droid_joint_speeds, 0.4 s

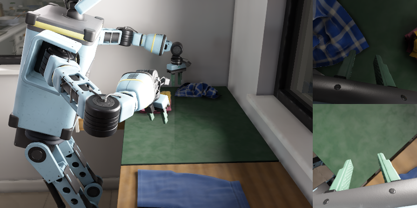R joints 83 60 -75 133 72 -69 14, 388 -173 969, 22 36 -91, 85 -53 0, 50. L joints 90 59 -85 66 87 -77 -50, 528 512 882, 1 -1 -100, -84 -55 0, 37. Torso joints 475. Base. Camera 328 -1394 1533, 4 92 -38, 100 -4 0

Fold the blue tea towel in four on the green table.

[0.00, 0.00, 0.00, 0.00, 0.00, 0.00, 0.00, 0.54, -0.04, -0.03, 0.00, -0.06, 0.00, 0.04, -0.05, 0.67, 0.000, 0.000, 0.000, 0.000]
